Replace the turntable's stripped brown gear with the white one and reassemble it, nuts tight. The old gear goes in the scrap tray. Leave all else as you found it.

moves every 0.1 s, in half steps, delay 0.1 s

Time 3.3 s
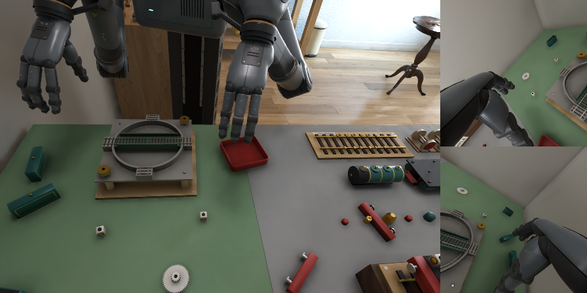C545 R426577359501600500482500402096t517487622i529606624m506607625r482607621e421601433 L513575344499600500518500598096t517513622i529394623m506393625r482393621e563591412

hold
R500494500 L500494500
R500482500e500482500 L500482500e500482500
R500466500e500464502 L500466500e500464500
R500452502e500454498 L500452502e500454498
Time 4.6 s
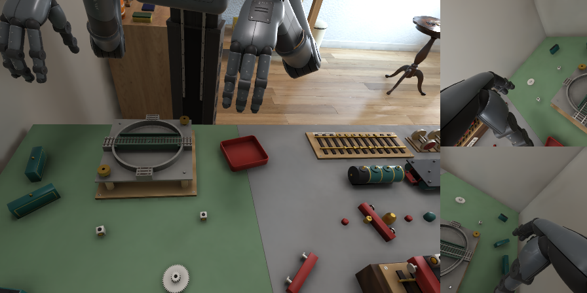C545 R426560359501600500482500402096t517487622i529606624m506607625r482607621e421584434 L513558344499600500518500598096t517513622i529394623m506393625r482393621e563574412

R500500498
hold
B495500500
B482500500
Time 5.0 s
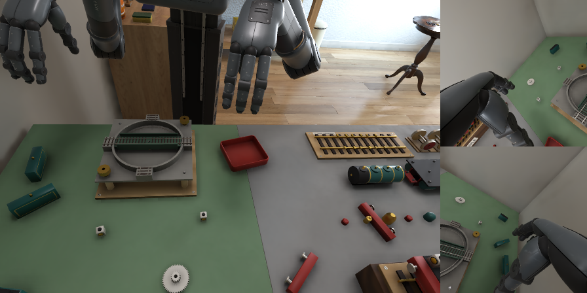C545 R426560359501600500482500402096t517487622i529606623m506607625r482607621e421584433 L513558344499600500518500598096t517513622i529394623m506393625r482393621e563574412

B466500500
B457500500
B457500500
B466500499
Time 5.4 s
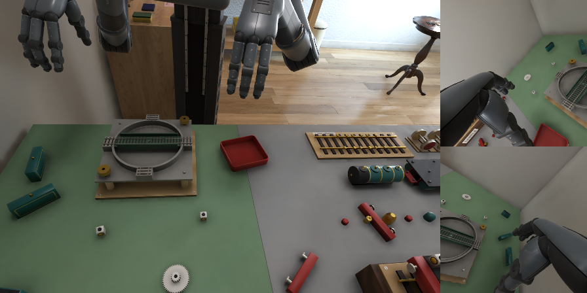C545 R428560374501600500482500402096t517487622i529606623m506607625r482607621e423584445 L515557359499600500518500598096t517513622i529394623m506393625r482393621e565574424

B481500499
L497508484 B495500503
B502500513
B504500526
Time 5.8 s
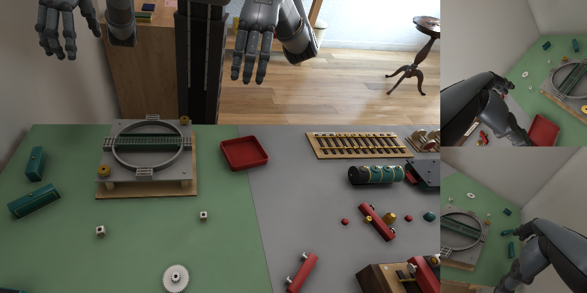C545 R430560380501600500483500401096t517487622i529606623m506607625r482607621e425584455 L517558366499600500517500598096t517513622i529394623m506393625r482393621e567574433

L504498506 B504500539
R506496506 B504500550
B504500559
L502500498 B505500566
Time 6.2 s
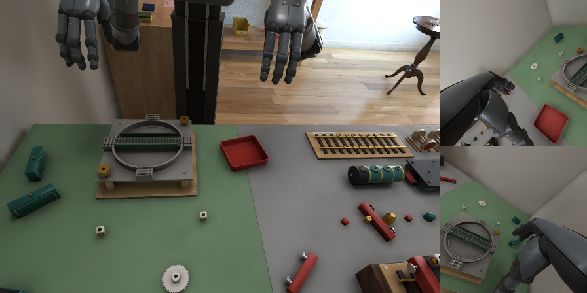C545 R444560373501600500495500400096t517487622i529606623m506607625r482607621e429584448 L533558370499600500505500600096t517513622i529394623m506393625r482393621e572574441

B506500571
B506501576
R502498500 B506501579
R502498502 B506501580
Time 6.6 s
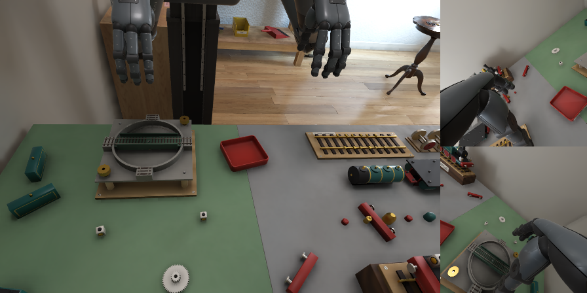C545 R471560365501600500516500401096t517487622i529606623m506607625r482607621e440584435 L558558380499600500484500599096t517513622i529394623m506393625r482393621e581574459

B506501578
L500500500 B506501574
B506501569
B505500562
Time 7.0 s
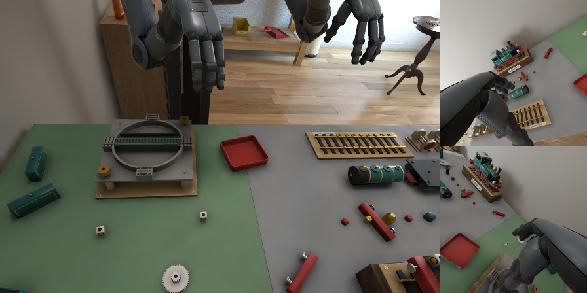C545 R501560364501600500539500408096t517487622i529606623m506607625r482607621e454584425 L582558399499600500462500592096t517513622i529394623m506393625r482393621e587574480

B504500553
L498500500 B503500543
B503500532
R496500498 B502500521
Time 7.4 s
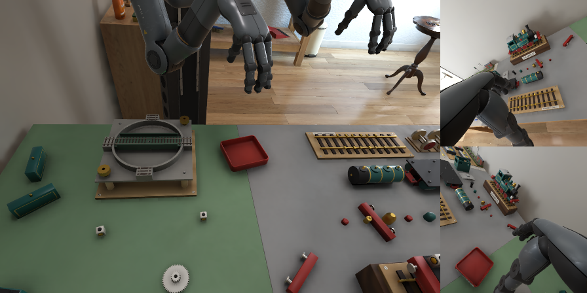C545 R520560367500600500552500415096t517487622i529606623m506607625r482607621e466584419 L595558413499600500448500585096t517513622i529394623m506393625r482393621e587574496

L498498496
R496500498 B502500493
B505500476
L498500496 B510500459
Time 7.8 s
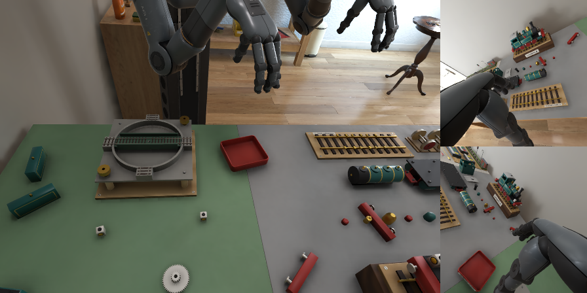C545 R522560366500600500553500415096t517487622i529606623m506607625r482607621e469584418 L597557414499600499447500585096t517513622i529394623m506393625r482393621e588574498

R498502494 L498502494 B513500445
B516499435
L498500496 B517499430
B517499430
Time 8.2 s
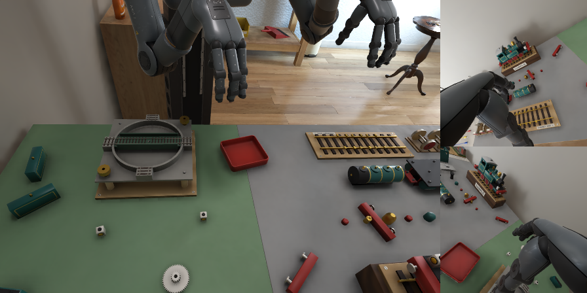C545 R504560356500600500538500408096t517487622i529606623m506607625r482607621e461584416 L586558390499600500462500592096t517513622i529394623m506393625r482393621e591574478

B515499435
B513499443
B511499457
B507500474
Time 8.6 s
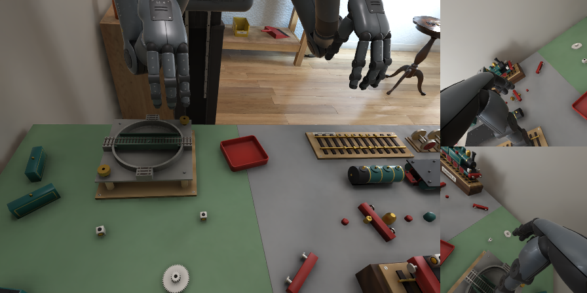C545 R482560349501600500521500402096t517487622i529606623m506607625r482607621e451584416 L569558367499600500479500598096t517513622i529394623m506393625r482393621e590574451

L502500504 B503500491
R504498504 L504500506
hold
hold
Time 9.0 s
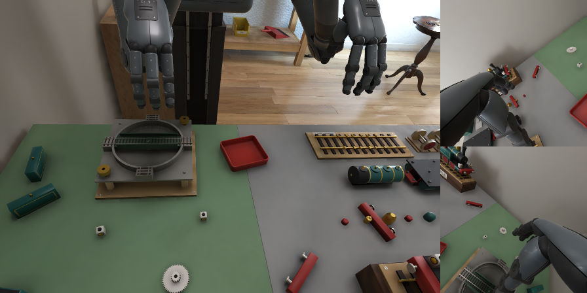C545 R479560348501600500518500402096t517487622i529606623m506607625r482607621e449584416 L566558364499600500482500598096t517513622i529394623m506393625r482393621e589574445

hold
hold
hold
hold
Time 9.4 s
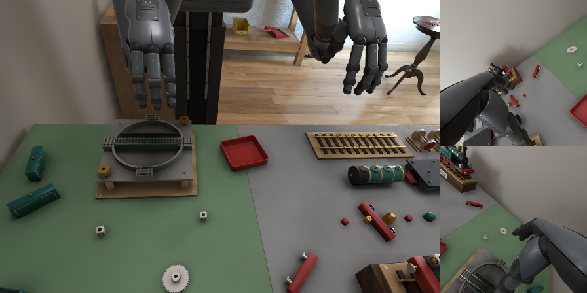C545 R479560348501600500518500402096t517487622i529606623m506607625r482607621e449584416 L566558364499600500482500598096t517513622i529394623m506393625r482393621e589574445

hold
Rm500492500r500498500
Rm500470495r502475501
Rm500447475r505446485
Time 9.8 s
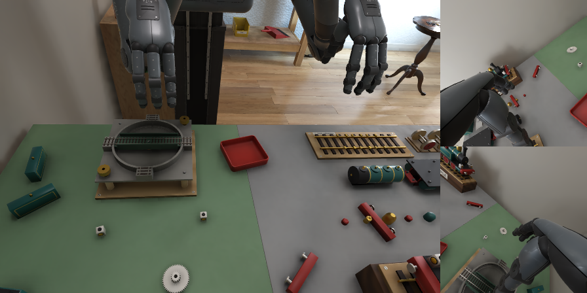C545 R479560348501600500518500402096t517487622i529606623m506602625r482605621e449584416 L566558364499600500482500598096t517513622i529394623m506393625r482393621e589574445

Ri500499500m500448454r505441460
Rm500469457r502461446
Rr501485464
Rr500497486
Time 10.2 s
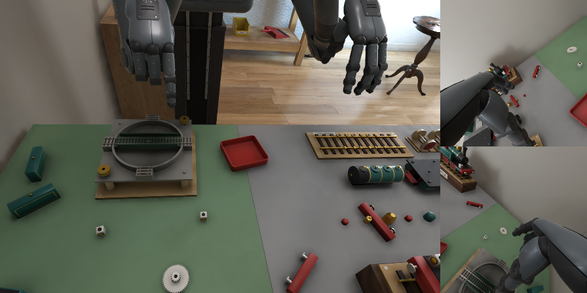C545 R479560348501600500518500402071t517487622i529605624m506545579r487541576e449584416 L566558364499600500482500598096t517513622i529394623m506393625r482393621e589574445

Rr500500495
R496502500t500503501i499492501 L496500500t500497501i500503501m500503500r500503500
R484508501t500508502i499486502e476504504 L486504499t500492502i499508501m500509500r501509500
R466516502500502500500t500511502i499484498e450508505 L470510496500502500500t500489501i499511501m500512500r501512500
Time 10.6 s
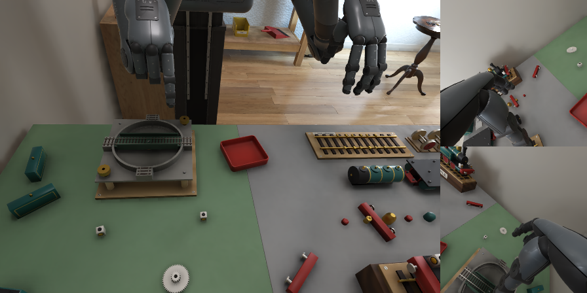C545 R479561348501600500518500402067t517488622i528600624m506544575r487540567e449584416 L566558364499600500482500598096t517511622i529396624m506395625r482395621e589574445

R444526504t500511501i499487493e425512515 L447518494t500489501i499512500m500512500r501512500
R424534505500502500500t500510498i499488487e406512529 L427524491500502500500t500489500i499511500m500512500r501512500
R408542506500502500500t500510493i499489487e407512551 L413530490t500489500i499512500m500512500r501512500
R398546509t500511487i499490491e429512569 L403534489500502500500t500489500i500505500m500506500r500505500
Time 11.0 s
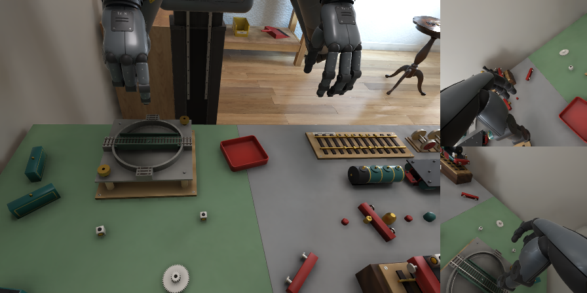C545 R466567349500600500516500401043t517503623i527580615m506544575r487540567e434587420 L553562363499600500484500599070t517497624i527411625m506410625r484411621e587575443

R392550510500502500500t500511486i500495496 L397538489t500496500i500505500m500505500r500505500
R388552508t500510490i500497499e468510582 L395538489500502500500t500497500m500503500
R386554508500502500500t500504499e483508577 L393538487t500497500i500503500m500502500
R386554508500504500500t500507501i499490497m500500498r500500498e487502569 L391538488500502500500t501483498i499509499m500505499
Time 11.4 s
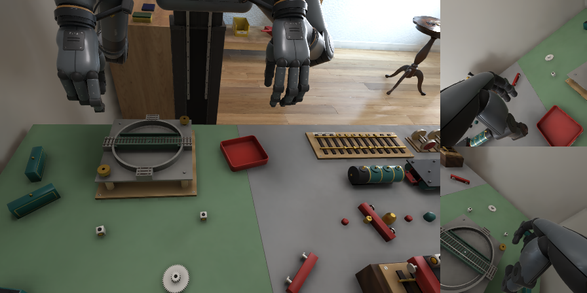C545 R442578350500600500515500401026t517516609i526573609m506544575r487540567e422589436 L531570360500600500485500599056t517490624i527417625m506417625r484417621e581576436

R388552508t500503499i500498500m500500499r500500499 L391538488t500498500i500502500m500501500
R394548507t500500497r500500501 L393538487498504502500t499503500i500498500
R406544507498502500500m500500501r500500501 L393540487
R422536505498504502500t500502499 L393540487500502500500
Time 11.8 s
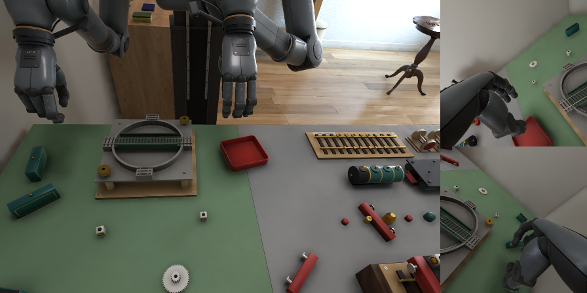C545 R419589352501600500514500401022t517519608i526570609m506544574r487540567e418589449 L507579358500600500487500599050t517486624i527420625m506419625r484417621e569577428

R442526504t501509498i500492497m500500499r500500498 L393538487500502500500e447486458
R462518503500502500500t500502500i500501500m500499500r500500499 L393536487e466466442
R482508501i500502501r500500501 L397536487500502502500e471452434
R496502500t499497501m500500501r500500501 L403534489500502502500e469448436
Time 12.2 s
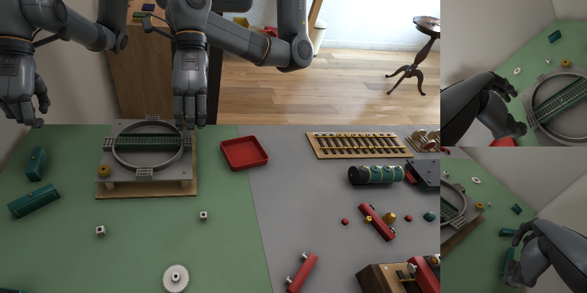C545 R408594353501600500512500401016t518523607i526568608m506544574r487540566e416588453 L484587355501600500488500599054t517488624i527418625m506418625r484417621e558574418

L413530490500502502500e460458451
L427526493e456476471
L446518496500502502500
L464512497
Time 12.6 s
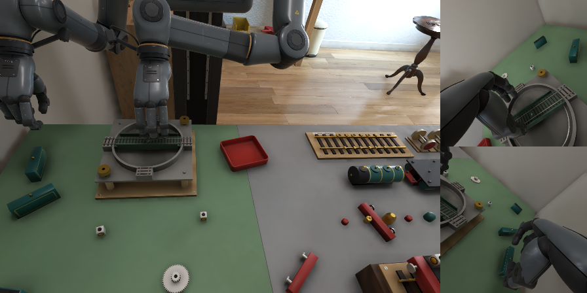C545 R408595353500600500512500401020t517521608i526571609m506544575r487540567e416588453 L466594354501600500489500599054t517488624i527418625m506418625r484417621e549565408

L484506497
hold
hold
hold
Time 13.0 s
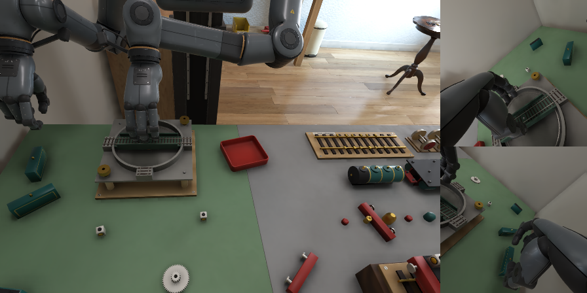C545 R408594353500600500512500401020t517521608i526571609m506544575r487540567e416588453 L463595353500600500489500599054t517488624i527418625m506418625r484417621e545564407

hold
L506522502
L512542503
L510544501
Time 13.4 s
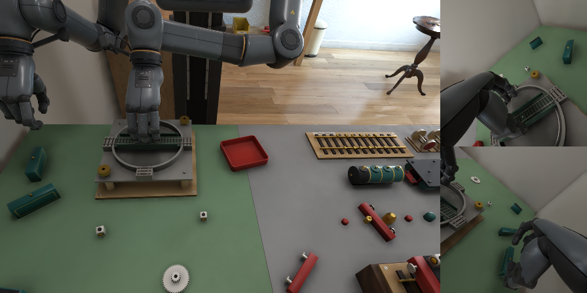C545 R408595353500600500512500401020t517521608i526571609m506544575r487540567e416588453 L464598353500600500489500599054t517488624i527418625m506418625r484417621e546565408

L504532500t500497500i500503500m500503500r500503500
L500522500t500495500i500505500m500505500r500505500
L498516500m500505500
Lt500496500i500505500m500505500r500505500
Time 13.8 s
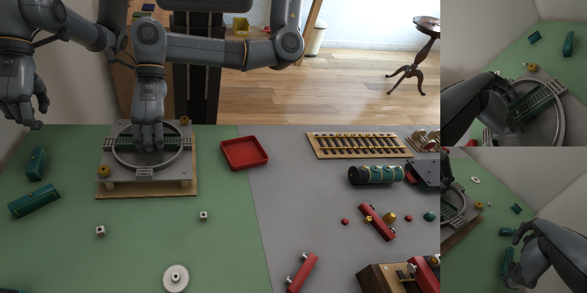C545 R408594353500600500512500401020t517521608i526571609m506544575r487540567e416588453 L465605353500600500489500599047t517485624i526421625m506422625r485421621e547567410

Lt500496500i500505500m500505500r500505500
L502500502t500496500i500505500m500505500r500505500
Lt501500500i500505500m500505500r500505500
L500500500t500501500i500505500m500502500r500505500
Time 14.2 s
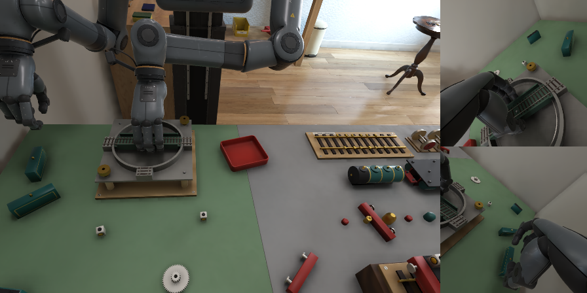C545 R408594353500600500512500401020t517521608i526571609m506544575r487540567e416588453 L465605354500600500489500599038t517482624i526427625m506427625r485427621e547568410

Lt500497500i500501500m500501500r501506500
L500500500t500489498i500503499m500501499
L500498502t501483497i500505499m500503499r500502499
L500492500t501483497i499507499m500504499r500503499
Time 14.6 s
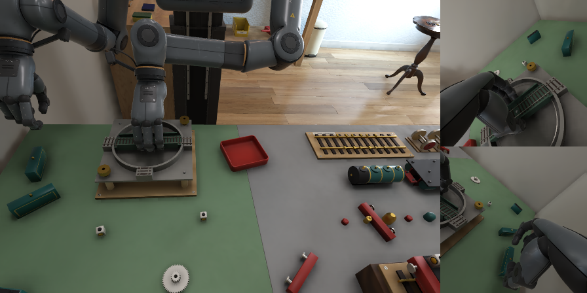C545 R408595353500600500512500401020t517521608i526571609m506544575r487540567e416588453 L465605353500600500489500599036t517481624i526428625m506428624r485430622e547568410

L500482500t500483497i499509498m500505499
L500470500m500506499r500503499
R502500500 L502462500
R514500501 L516464495e511488491
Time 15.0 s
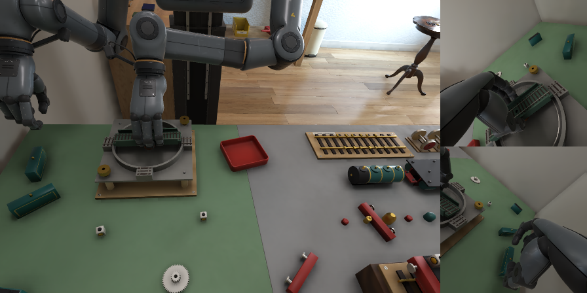C545 R408595353500600500512500401020t517521608i526571609m506544575r487540567e416588453 L465601353500600500489500599035t517481624i526429625m506429625r485430621e547567409

R530500502500498500500 L531472490e526490492
R552500500500496500500 L555480480e544494499
R572500501500496502500e508502505 L574486475e559498506
R590500502500496500500e494498506 L594490467e573498511
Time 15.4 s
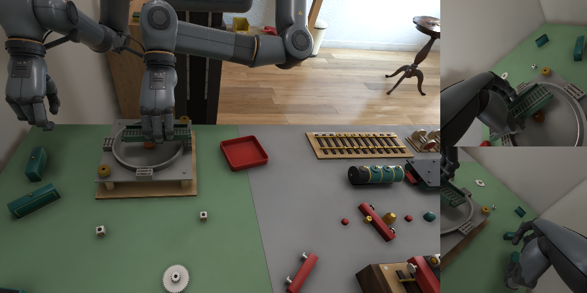C545 R416595353500600500513500401020t517521608i526571609m506544575r487540567e417588454 L473595350500600500489500599035t517481624i526429625m506429625r485430621e552565408

R600502503500496500500e500500502 L606494465e579496516
R606504503500496500500 L614496462e582492522
R610504502 L617496460e580488526
R608506502502496500500e515504485 L617498458e576486529
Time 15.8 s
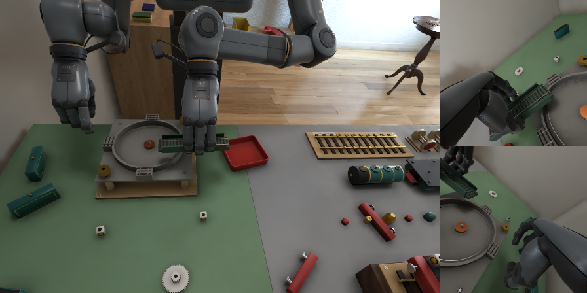C545 R437595353500600500516500401020t517521608i526571609m506544575r487540567e419589454 L496594342500600500489500599035t517481624i526429625m506429625r485430621e569564412

R602508503e496500478 L617500458498500498500e570482529
R588510504500496500500e498502478 L613504460e564482530
R576512503500496498500e513504483 L608504462
R558516502500496498500 L596506467500500500500
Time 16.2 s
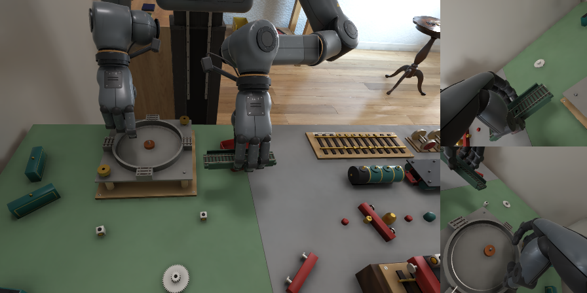C545 R458596354499600500518500402020t517521608i526571609m506544575r487540567e421589450 L521595333500600500489500599035t517481624i526429625m506429625r485430621e584561418

R540522501 L582508472
R518528501500498500500 L561514478
R504532502 L541524485
R498526500 L520548493
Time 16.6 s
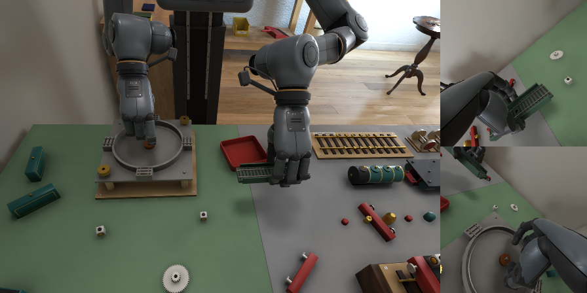C545 R466601354499600500520500402020t517521608i526571609m506544575r487540567e423590450 L537597328500600500490500599035t517481624i526429624m506429625r485430621e592558423

R498518500 L506570498
R500510500 L500582500
L500580500
L500560500
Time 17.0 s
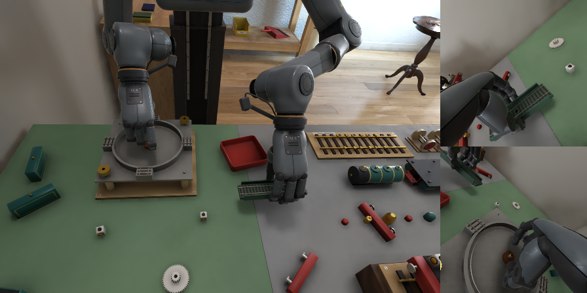C545 R466605354500600500520500402020t517521608i526571609m506544575r487540567e423590451 L539612327500600500490500599035t517481624i526429624m506429625r485430621e590562425

L500542500e494508502
L498526500
L500516500
hold
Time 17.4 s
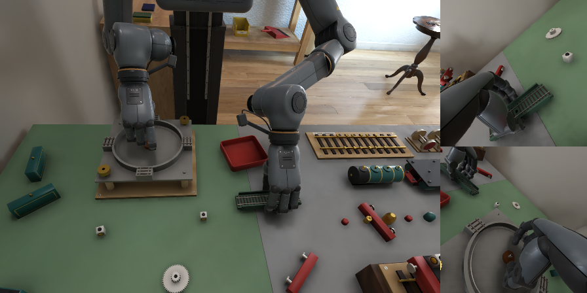C545 R466605354500600500520500402020t517521608i526571609m506544575r487540567e423590451 L539621327500600500490500599035t517481624i526429624m506429625r485430621e588565426

L500502500
hold
hold
R496516498 Lt500487498i500506499m500504499r500502500
R494530494500500498500t501503500i500497500 Lt500496500i500502500m500501500r500501500
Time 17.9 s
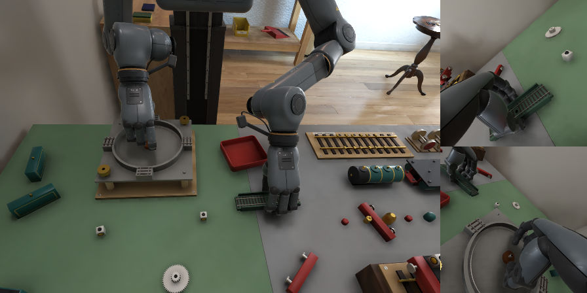C545 R466605353500600500520500402020t517521608i526571609m506544575r487540567e423590451 L539622327500600500489500599035t517481624i526429624m506429625r485430621e588565426

R494530494t500505500i499495500 L500496500t500501500i500499500m500499500r500499500
R498520498 L500492500t500501500i500499500r500499500
R500512502t500503500i500495500 L500480500t500501500i500498500m500498500r500498500
R500504502t500502500i499495500 L500466502t500502500i500497500m500497500r500497500
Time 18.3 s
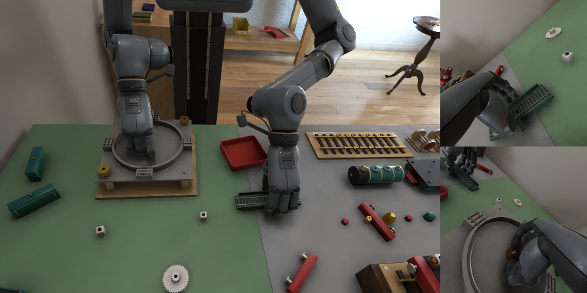C545 R465611353500600500520500402013t517525608i526566609m506544575r487540567e422589453 L539621327500600500489500599039t517483624i526427625m506428625r485429621e588565426

Rt500497500i499495500 L500446502500502500500t500505500i501494500m500493500r499493500
Ri500497500 L500428500t500506500i501492500m500491500r499490500
Rt501501499i500499499m500500499 L500414500
Rt501505499i500497498m500500497r500500497 L500412502e517468485
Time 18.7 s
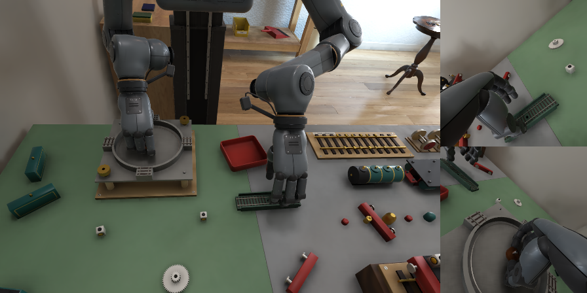C545 R465611353501600500520500402013t517524608i525562609m506544575r487540567e422589453 L539608327500600499490501600051t516488624i527420625m506420625r484420621e590562425

Rt501507498i500496497 L498442500
Ri500495498m500500497r500500497 L500478500
Rt500505499i499494498m500500497r500500497
R500498500m500500497r500500497
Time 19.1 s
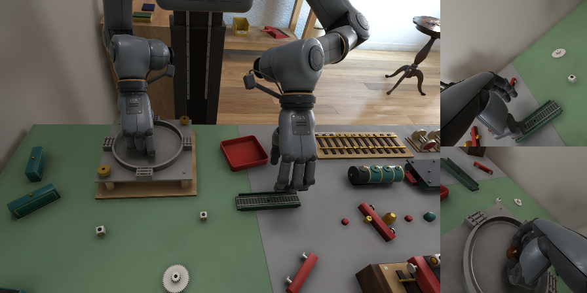C545 R465611353500600500520500402009t517527607i525562608m506544572r487540564e422589453 L539598327500600500490500600054t516489624i527419625m506418625r484418621e593558423

R500490500m500500497r500500497
R500478498m500500497r500500497
R500462498
R498452500m500500497r500501497
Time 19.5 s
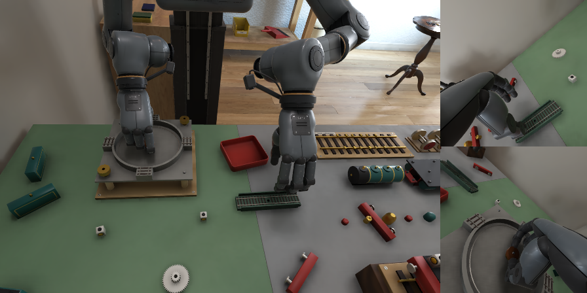C545 R465608353500600500520500402009t517528608i525562609m506544568r487540560e422589453 L539598327500600500490500600054t516489624i527419625m506418625r484418621e593557423

R488456501
R474466502m500500497
R452478503m500501498r500501499
R434486507
